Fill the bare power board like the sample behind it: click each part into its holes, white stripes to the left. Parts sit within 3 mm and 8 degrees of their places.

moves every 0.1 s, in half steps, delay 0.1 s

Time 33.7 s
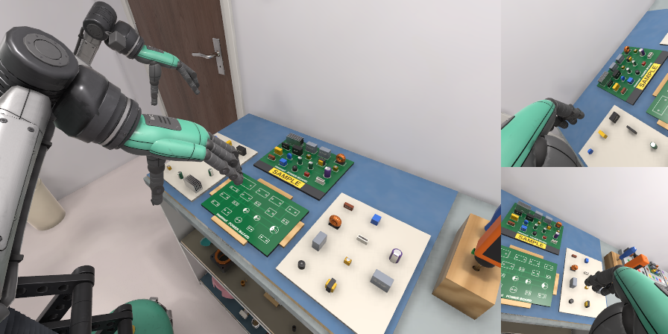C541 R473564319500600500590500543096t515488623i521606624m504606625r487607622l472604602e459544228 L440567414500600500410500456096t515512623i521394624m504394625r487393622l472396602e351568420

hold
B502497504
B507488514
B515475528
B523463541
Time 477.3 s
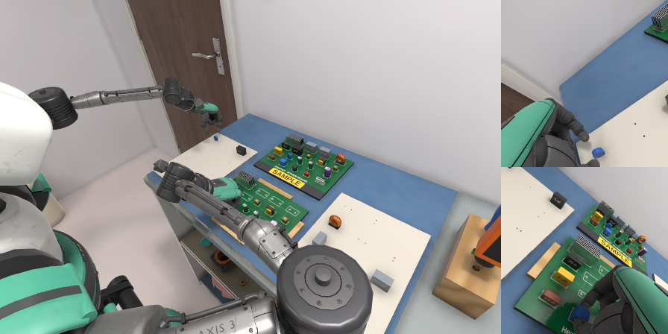C541 R471628361499600503569498572001t515537622i516561625m506545563r490543556l478542551e513574280 L452621450500600500432500426014t515474624i515432626m507457574r490460566l479461560e354568411

R501518498497500501500t503522490i505473489
R498504499t500499500i500499500
R498500499500500500500i500501500e499492502
R498498499500500500500t500499500
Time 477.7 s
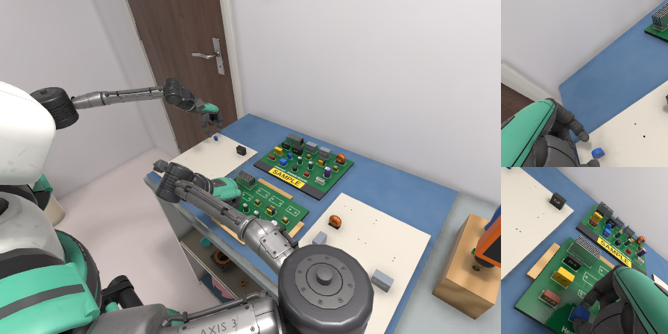C541 R471628361499600503569498572003t515535622i515562625m506545563r490543556l478542551e513574280 L453622451500600500432500426014t515474624i515432626m507457574r490460566l479461560e354568411

R498486499498500499500t500499500i500501500
R499476502496500500500t500498500i500501500
R499470502496500500500
R499476502496500500500
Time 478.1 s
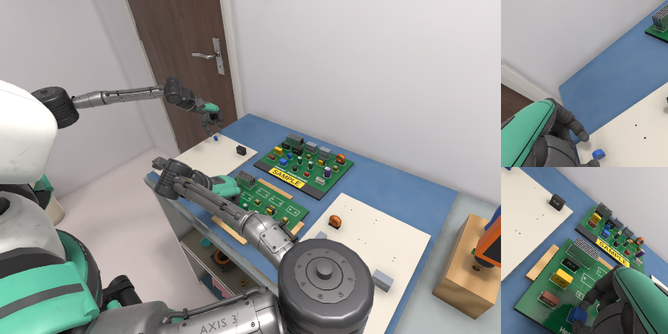C541 R471625361500600501569499572006t515534622i515564625m506545563r490543556l478542551e513572281 L453621451500600500432500426014t515474624i515432626m507457574r490460566l479461560e354568411

R500484500t500497501m500499505r500498504l500498504
R500494500t500496501m500499504r500499504l500499503
Ri500501500m500499508r500498507l501498506
Rt500497501m500500505l500499503 L500500500
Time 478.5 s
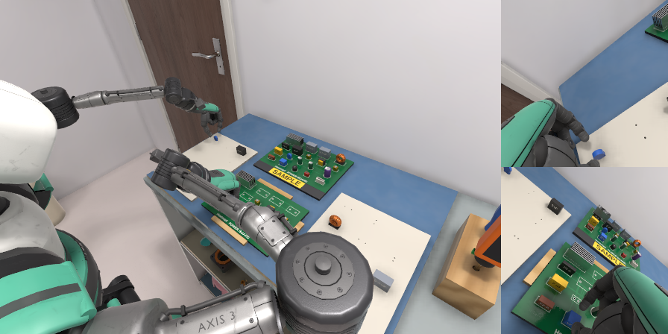C541 R471622361500600500569500572009t515531623i515565625m506544566r490542559l478540554e513571282 L453621451500600500432500426014t515474624i515432626m507457574r490460566l479461560e354568411

Rr500500504
Rm500500502r500500502l500500502
R500502500m500500502r500500502
Rm500500502
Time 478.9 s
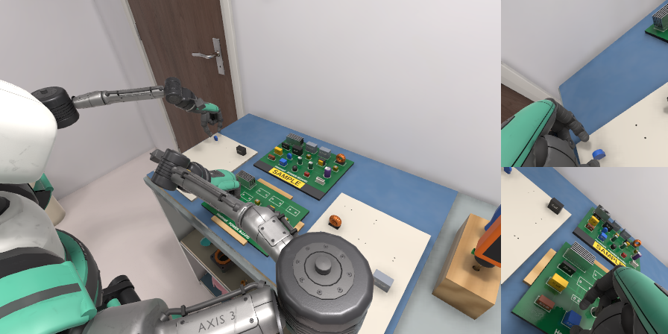C541 R471622361500600500569500572011t515528624i515566625m506543571r490541564l478539558e513571282 L453621451500600500432500426014t515474624i515432626m507457574r490460566l479461560e354568411

Rm500500502r500500502l500500502
Rm500500502
hold
Rl501500501
R501500498t500504500i500495500
hold
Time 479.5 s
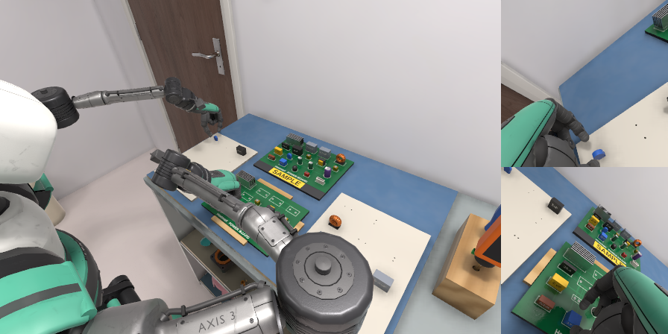C541 R471622361500600500569500572011t515529624i515565626m506543574r490541566l479539560e513571281 L453621451500600500432500426014t515474624i515432626m507457574r490460566l479461560e354568411

R500502500t500504500i500495500
R500502500t500504500i500494500
Rt500504500i500495500
Rt500504500i501494500
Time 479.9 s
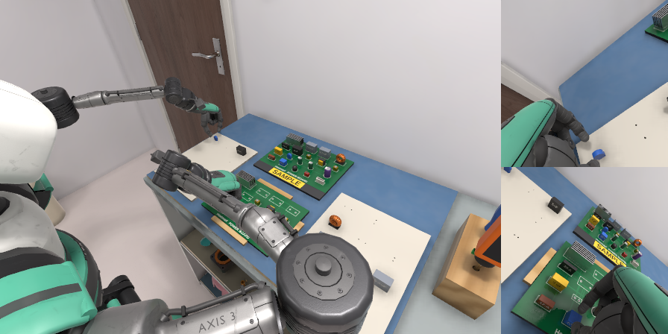C541 R471623361500600500569500572002t515534624i516558626m506543574r490541566l479539560e513571281 L453621451500600500432500426014t515474624i515432626m507457574r490460566l479461560e354568411

Rt500504500i501494500
R500502500t500504500i501494499
R500506500t500504500
R501514498t500504500
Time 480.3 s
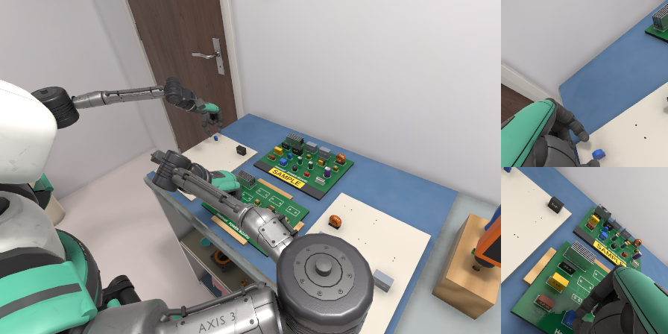C541 R471623361500600500569500572000t515538624i517551625m506543574r490541566l479539560e513571281 L453621451500600500432500426014t515474624i515432626m507457574r490460566l479461560e354568411

R499518497t500504500i500499500
R500522496t500502499
R498530495498500499500t501509497i501492498m500500498r500500498l500500498
R498536495t502520492i503482492m500500497r500500497
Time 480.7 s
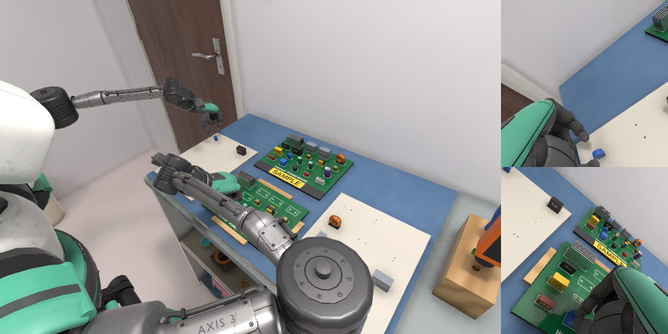C541 R471624361501600502569498572000t515538625i517549625m506543574r490541566l479539560e513572281 L453621451500600500432500426014t515474624i515432626m507457574r490460566l479461560e354568411

R499540493t504530486i505474486m500500497l500500497
Rm500500497r500500497l501500497
R496540494m500500497r500500497
Rm500500497r500500497l501501498
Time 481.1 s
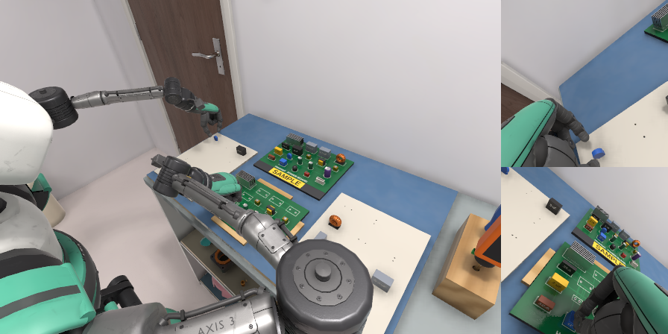C541 R471624362501600503569497572000t514540624i517548625m506544569r490541562l479539556e513573281 L453621451500600500432500426014t515474624i515432626m507457574r490460566l479461560e354568411

Rm500500497r500500497l500500498
Rm500500497l500500498
Rm500500497r500500497l500500498
R497542492m500500497l500501498
R500544491r500501497l500501498
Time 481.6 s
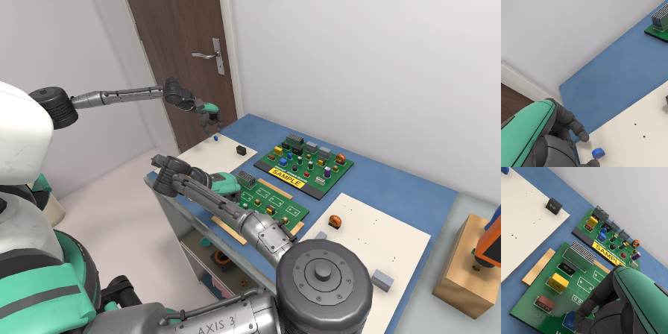C541 R471624362501600503569496572000t514540624i517548624m506544565r490540558l479540553e513573281 L453621451500600500432500426014t515474624i515432626m507457574r490460566l479461560e354568411

R501546489m500501498
R503502504500500500500l500501499 L503504504
Rr499501499
R503502504500500500500
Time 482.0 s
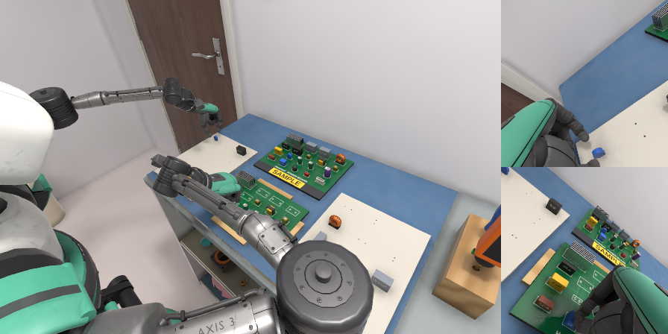C541 R471624362501600504569496572000t513540624i518547624m506545563r490541556l478541551e513573281 L453622451500600500432500426014t515474624i515432626m507457574r490460566l479461560e354568411

Rt505524490i504481490r499502499
Rt504519493i502486493m500500501r500501500
R502504501t504516494i502488495r500500501l500500501
R502502501t502504498i500500499m500499505r500499504l501498502
R502496501t502489500i498515501m500498508r500497505l501498505
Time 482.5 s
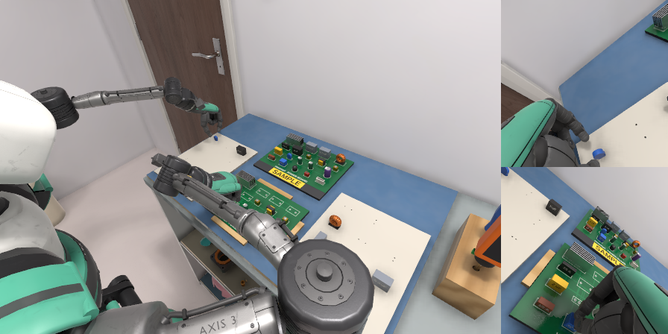C541 R471624362501600503569497572000t513540624i519549625m506545564r490542557l478542552e513573281 L453621451500600500432500426014t515474624i515432626m507457574r490460566l479461560e354568411

R502488501t501483500i497521501m500499508r500499505l501498507
R500482500m500500506
R498482499t500491500m500500502r500500502
R498486499i499504500m500500502r500500502l500500502
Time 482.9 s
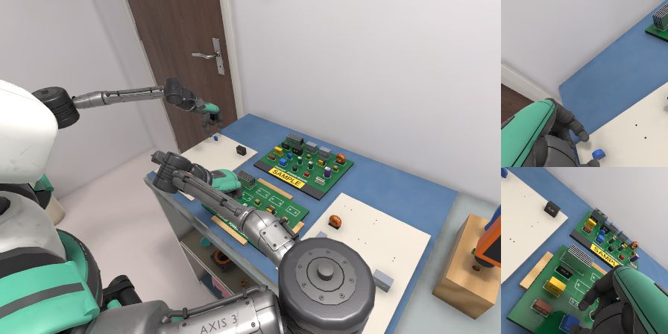C541 R472621362501600503569497572016t514525624i516568626m506543573r490541562l479539558e513572281 L453621451500600500432500426014t515474624i515432626m507457574r490460566l479461560e354568411

Rr500500502
Rr500500502
Rr500500502
hold
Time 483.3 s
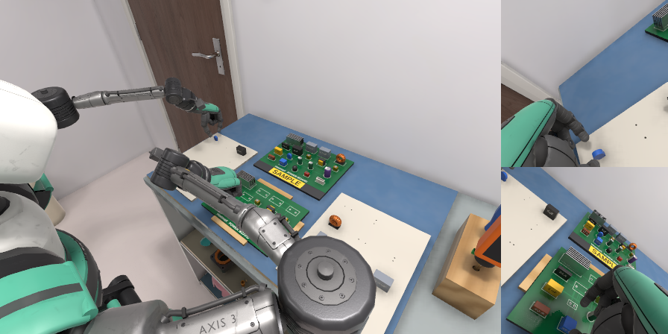C541 R472620362501600503569497572018t515523624i515570626m506543574r490541565l479539560e513571281 L453621451500600500432500426014t515474624i515432626m507457574r490460566l479461560e354568411

R502492496t500497501i500503500 L501506498t500496500i500506500
R507478495 L501518498
R527470482 L499526497
R559470462498500499500e513484424 L499526497t500497500i501506500
R587478443e512488387 L499520497502500501500t500497500i501506500
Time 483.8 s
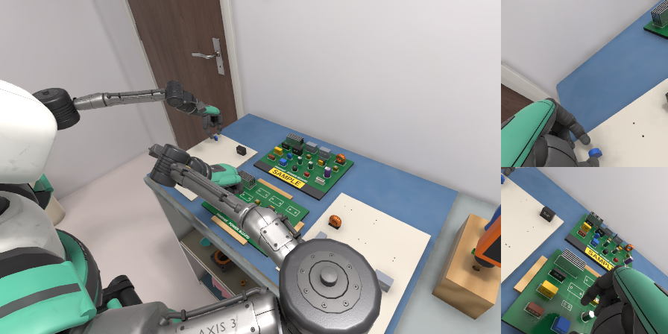C541 R475616360501600503569497572023t515521625i515573626m506543574r490541566l479539560e514569273 L453625451500600500432500426007t515470624i515438626m507456574r490460566l479461560e354570411

R603486433497500501500 Li501506500
R609496429 Lt500497500i501506500
R609502429497500501500i500499499 Lt500496501i501506500
R608504431 Lt500496500
